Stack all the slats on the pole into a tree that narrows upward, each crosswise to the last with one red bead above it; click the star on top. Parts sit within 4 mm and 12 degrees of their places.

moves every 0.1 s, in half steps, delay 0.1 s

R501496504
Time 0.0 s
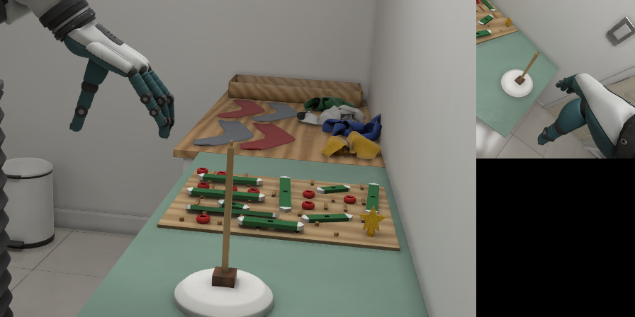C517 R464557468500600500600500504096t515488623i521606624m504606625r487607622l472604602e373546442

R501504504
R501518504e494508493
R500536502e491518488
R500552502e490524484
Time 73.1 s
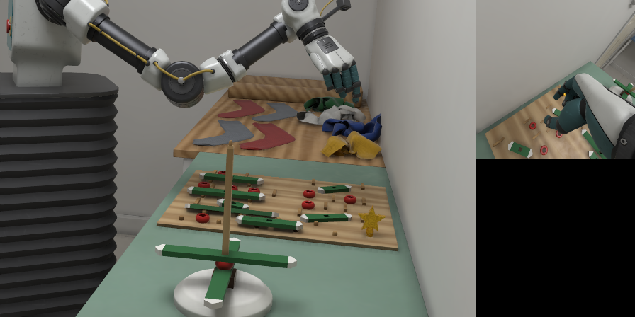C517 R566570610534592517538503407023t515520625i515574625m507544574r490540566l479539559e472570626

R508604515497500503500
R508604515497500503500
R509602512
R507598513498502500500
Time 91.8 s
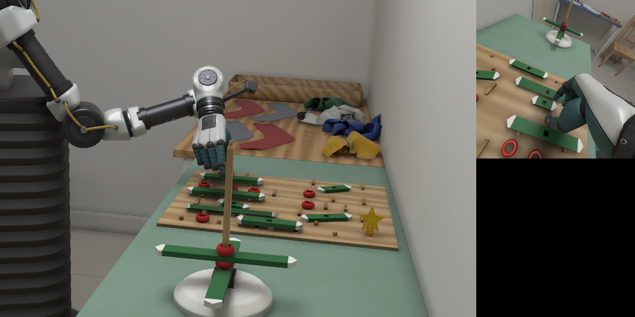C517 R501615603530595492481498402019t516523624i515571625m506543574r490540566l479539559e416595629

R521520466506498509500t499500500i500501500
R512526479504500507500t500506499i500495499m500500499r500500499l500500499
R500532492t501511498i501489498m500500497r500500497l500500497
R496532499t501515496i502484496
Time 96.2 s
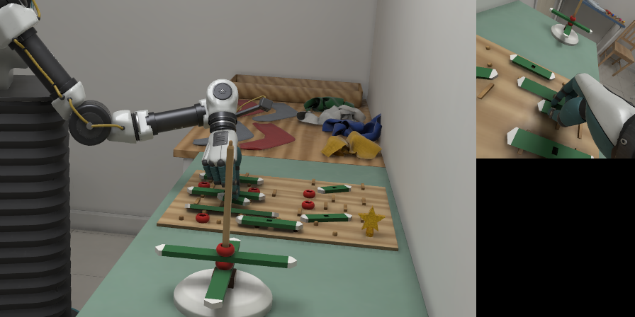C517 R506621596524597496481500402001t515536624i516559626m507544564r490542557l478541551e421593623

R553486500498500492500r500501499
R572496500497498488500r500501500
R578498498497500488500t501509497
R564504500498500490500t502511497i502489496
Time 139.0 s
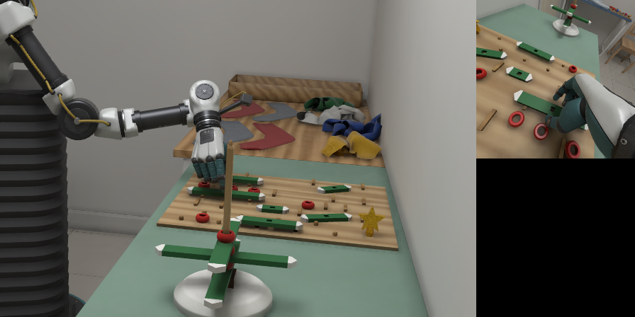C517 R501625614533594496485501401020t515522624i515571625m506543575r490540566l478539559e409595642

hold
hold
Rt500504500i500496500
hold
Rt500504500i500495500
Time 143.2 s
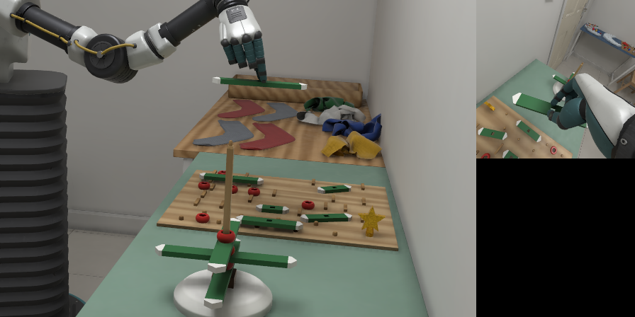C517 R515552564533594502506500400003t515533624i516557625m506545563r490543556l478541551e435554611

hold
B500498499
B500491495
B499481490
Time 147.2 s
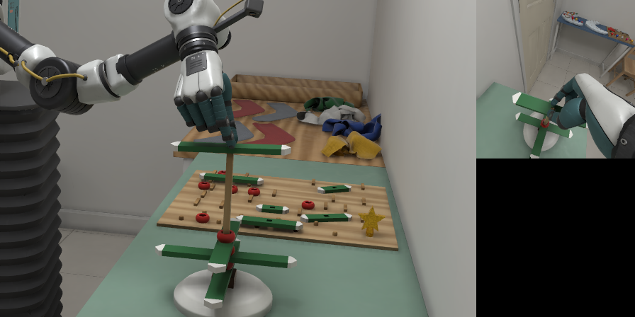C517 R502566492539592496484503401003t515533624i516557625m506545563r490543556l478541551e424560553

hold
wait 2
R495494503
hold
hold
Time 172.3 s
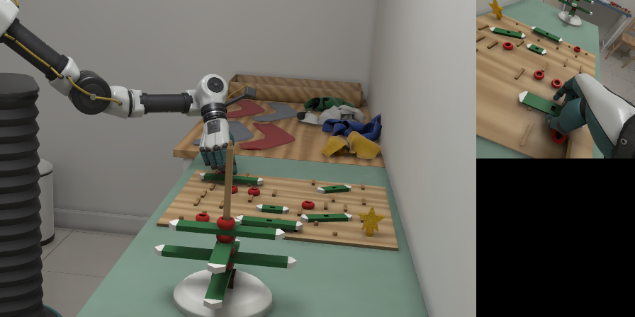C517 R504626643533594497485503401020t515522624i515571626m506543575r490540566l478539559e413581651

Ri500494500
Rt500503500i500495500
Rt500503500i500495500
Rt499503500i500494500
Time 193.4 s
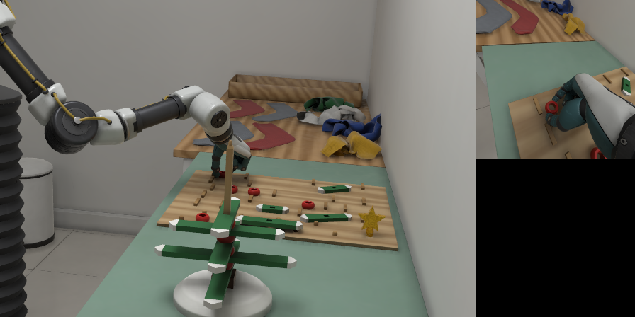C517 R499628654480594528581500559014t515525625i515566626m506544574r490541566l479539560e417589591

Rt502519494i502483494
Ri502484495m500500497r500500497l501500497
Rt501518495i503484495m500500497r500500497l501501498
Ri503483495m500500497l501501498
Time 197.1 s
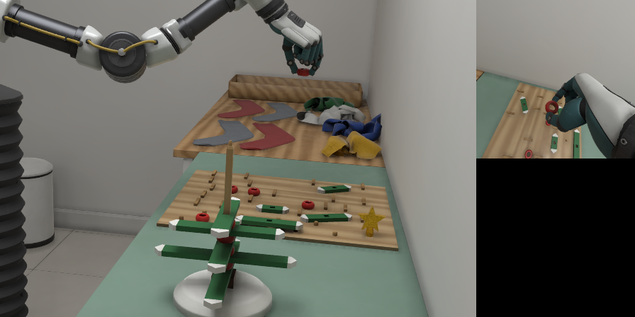C517 R540555613510594532595501468012t516527624i516565625m506544563r490542556l478541551e443551600

B521505448
B525506439
B528506433
B530507426
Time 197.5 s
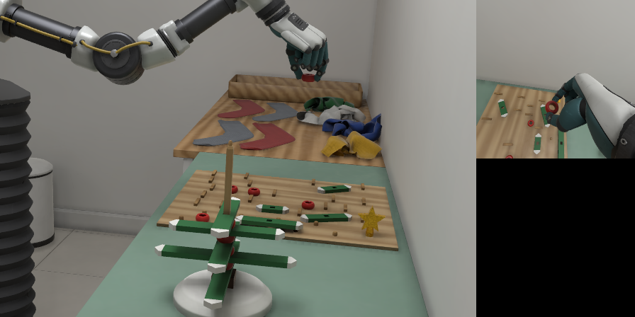C517 R541555595514594531590500457012t516527624i516565625m506544563r490542556l478541551e442551591

B532507421
B533508417
B534508416
B534508417
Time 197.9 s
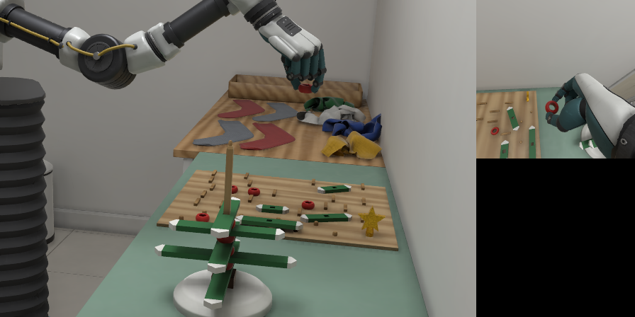C517 R535555555521594526577500436012t516527624i516565625m506544563r490542556l478541551e438551577

B533507418
B532507420
B530507425
B528507431
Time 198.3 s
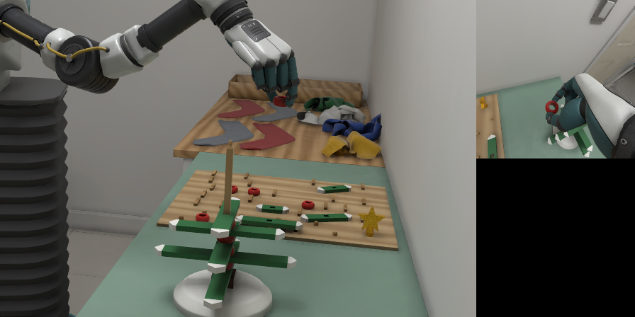C517 R520555520527594521560501420012t516527624i516565625m506544563r490542556l478541551e431551564

B525506439
B521505447
B517505457
B513504467
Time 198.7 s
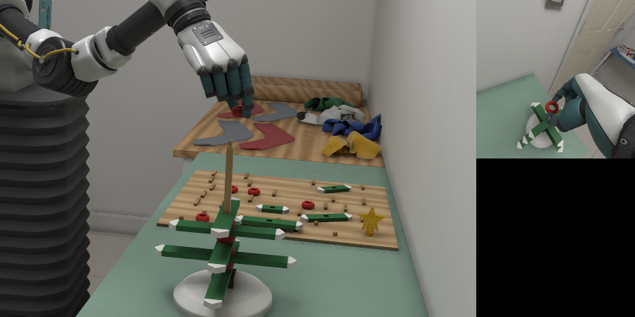C517 R503555496530594516545501411012t516527624i516565625m506544563r490542556l478541551e423551555

B509503477
B505501488
hold
hold
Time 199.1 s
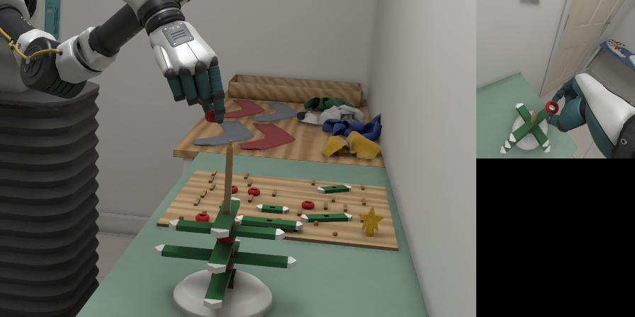C517 R495555487531594513538501408012t516527624i516565625m506544563r490542556l478541551e420551552

hold
R507500513
R519506520500498500500
R527514529
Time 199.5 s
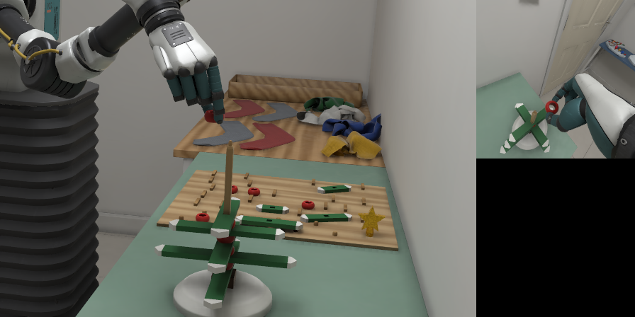C517 R495555488531594513538501408012t516527624i516565625m506544563r490542556l478541551e420551552

R529520528500498498500
R519524520
R507526511
R499522504
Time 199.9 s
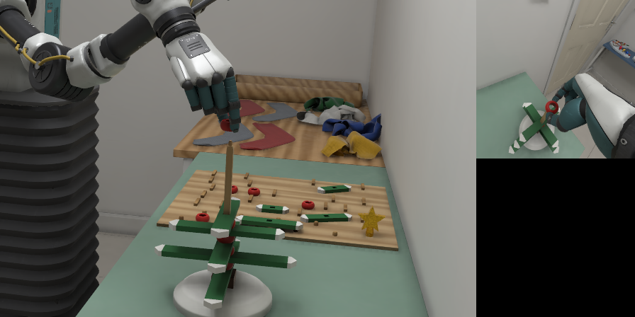C517 R501560492531594514539500408012t516527624i516565625m506544563r490542556l478541551e423554556

R497520503
R496518501
R497522503
R497534503
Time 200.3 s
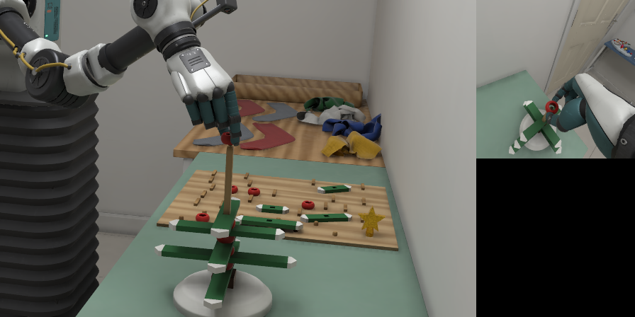C517 R501565493531594514539500408012t516527624i516565625m506544563r490542556l478541551e421557556

R499550502
R499568502
R499578504
R497580503
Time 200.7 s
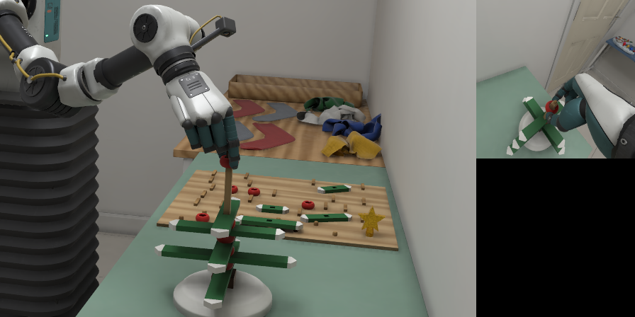C517 R501576492531594514539500408012t516528624i516566626m506544563r490542556l478541551e418562556

R497570503
R497548503
R499528504
R499510502
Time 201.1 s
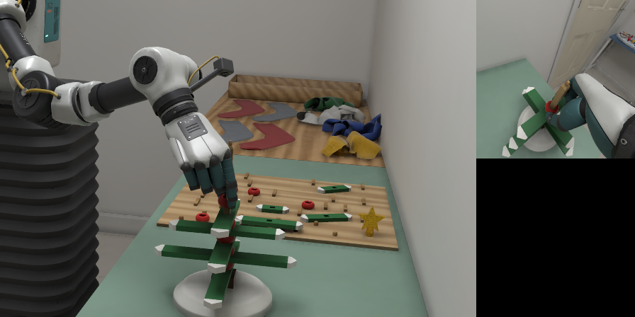C517 R501591492531594514539500408012t516528624i515566626m506544563r490542556l478541551e414568557

hold
R497496503
hold
hold
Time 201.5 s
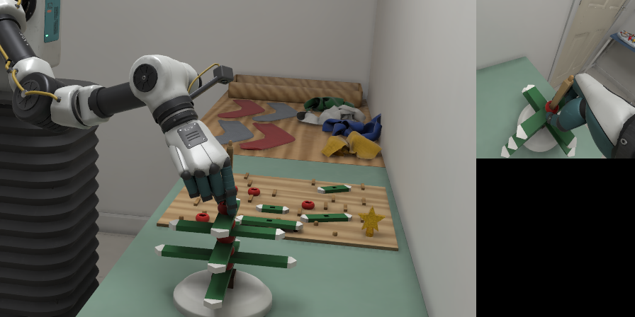C517 R501593492531594514539500408012t516528624i515566626m506544563r490542556l478541551e414569558

hold
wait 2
R497494505
hold
hold
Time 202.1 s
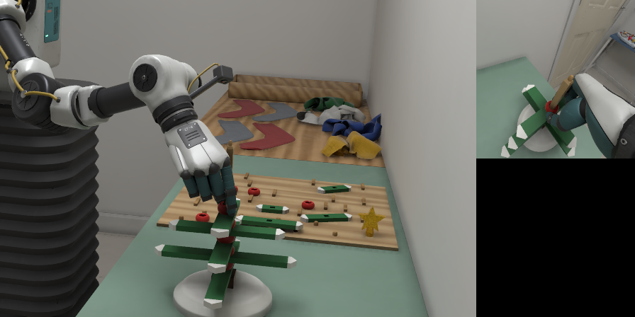C517 R501592492532594514539500408012t516528624i515566626m506544563r490542556l478541551e414569558

Rt501513496i502486496m500501500r500501500l500501500
Rt500504499i500495499m500501500l500501500
Rt500499500i500501500m500499500r500499500l500499500
Rt500497500i500503500m500499500r500499500l500499500
Rt500495500i501504500
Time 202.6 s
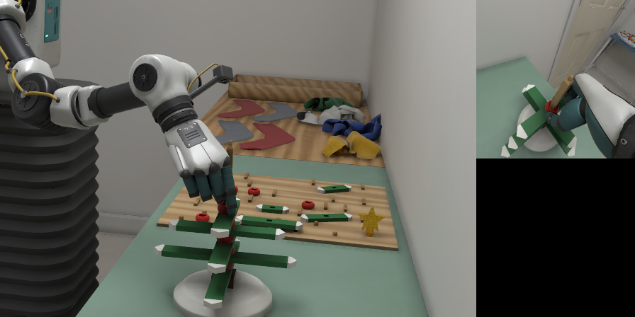C517 R501592493532594514539500408014t516527624i515568626m506545563r490542556l478542551e414569558

Rt499493500i500506499m500499505r500499502l500500502
Rt500495500i500504499m500500507r500499506l501499505
Rm500501507r500499505
Rm500500506l500500502
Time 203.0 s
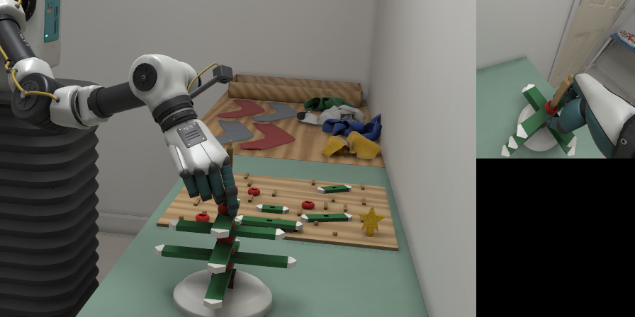C517 R501592493531594514539500408022t515521624i515573625m506543567r491541559l478540553e414569558

Rm500500505r500500502l500500502
hold
Rr500500502
R496492501r500500502l500500502
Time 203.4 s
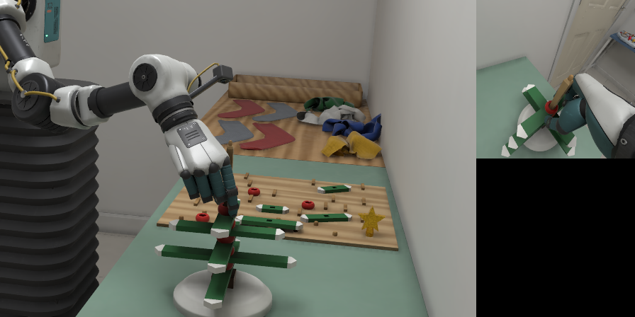C517 R501592493531594514539500408023t516520624i515574625m506544574r491540563l478540557e414569558

R492482500
R485468497r500500502
R467456489l501499501
R453450484
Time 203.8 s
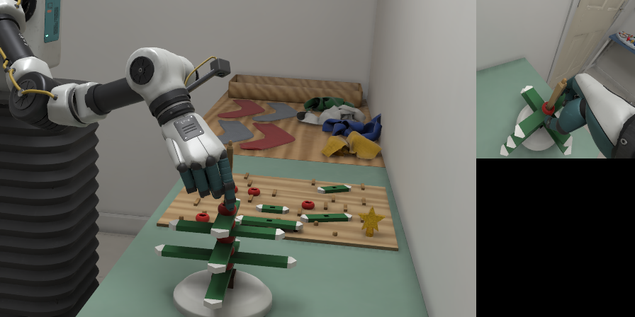C517 R499589492532594514539500408023t516520624i515574625m506544574r491540565l478540559e413568557

R451458493
R462474513500504500500
R478496546500510500500
R490512574500514500500
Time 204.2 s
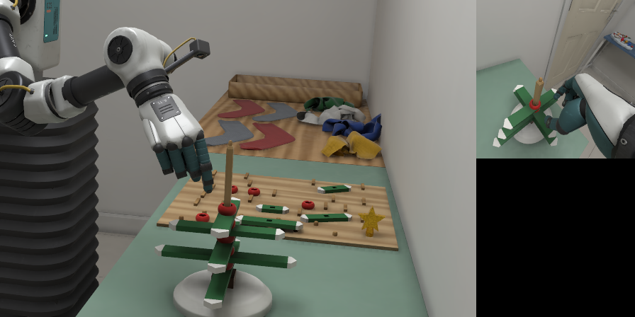C517 R490582492532594513537500407023t516520624i515574625m506544574r491540566l479539560e404568551

R498524597500518500500
R502528608500520500500
R508530613500522500500
R514530614500524500500
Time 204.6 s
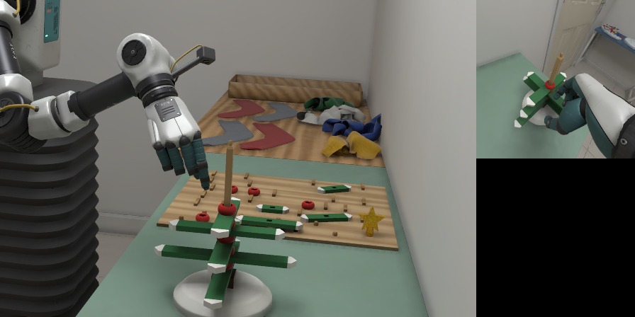C517 R490587508533594509527499404023t516520624i515574625m506544574r491540566l479539560e401579558

R524532612500524502500
R534532609500522502500
R543532605500522500500
R550532601500524500500
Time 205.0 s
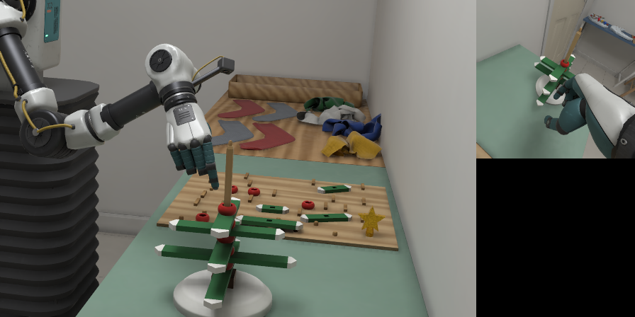C517 R496595533534594502508499400023t516520624i515574625m506544574r491540566l479539560e410590579

R559530595500524500500
R564530592500522500500
R565528584500520500500
R561526576500518500500
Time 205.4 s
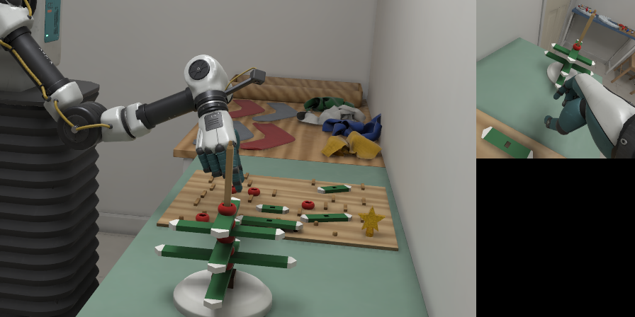C517 R508602551534594497492499400023t516520624i515574625m506544574r491540566l479539560e422589601

R546518555500514500500
R527510537500510500500
R512502518
hold
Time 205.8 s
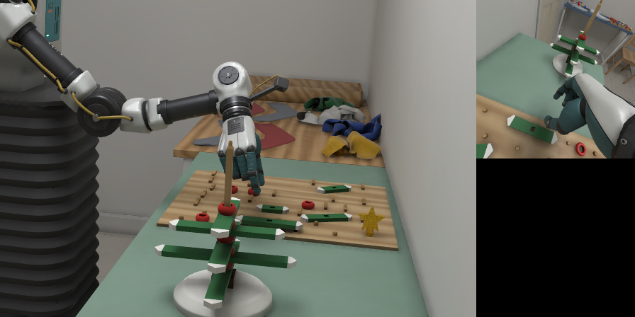C517 R517606561533594494483499402023t516520624i515574625m506544574r491540566l479539560e430583611

hold
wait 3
R498498500
hold
hold
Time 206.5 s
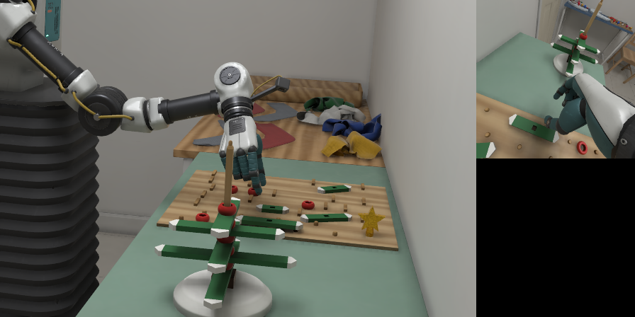C517 R517606561533594494483500401023t516520624i515574625m506544574r491540566l479539560e431583611

hold
R506504509t500502500i500497500
R515512519t500504500
R526526533502500500500t499502500
R532536540t500504500i500496500
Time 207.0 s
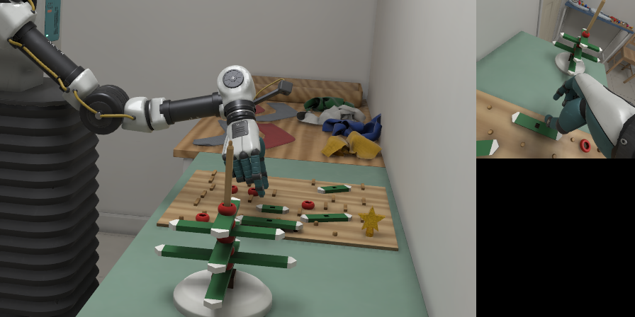C517 R519608564533594494483500401020t516523624i516572625m506544574r491540566l479539560e431582612

R527546535t500499500i500501500
R513548520t500506499i500495499m500500499r499500499l500500499
R504546507t499498500i499501500m500500501r499500500l500501500
R499542504l500500501
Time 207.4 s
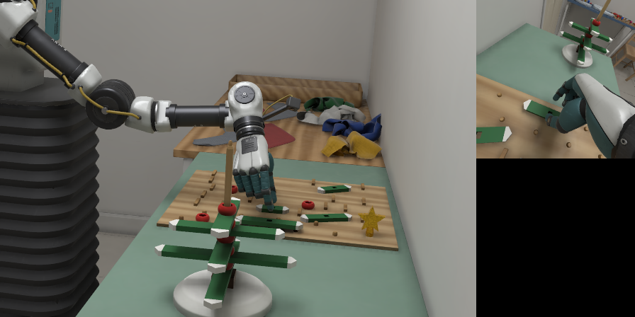C517 R524618569533594495483500402015t515526624i516569624m506544573r490540565l479539559e434580615

R499532502m500500501l500500501
R499520502
R499508502
hold
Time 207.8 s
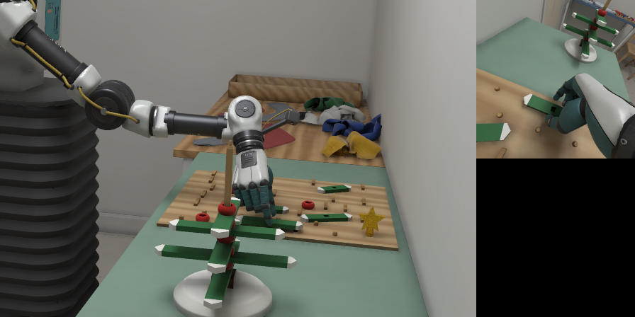C517 R524625569533594495483500402020t515522624i515571625m506543575r490540566l479539560e433580614

hold
hold
Rt500505500i500496500
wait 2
Rt500503500i500496500
